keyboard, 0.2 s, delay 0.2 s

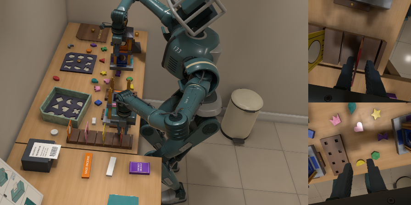R -79 1004 1471, 0 100 0, 3 0 100, 26. L -12 1147 1044, 0 100 0, 100 0 -3, 21. Base. Camera 1223, 8 67 74, 99 -12 0

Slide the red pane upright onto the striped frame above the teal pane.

-
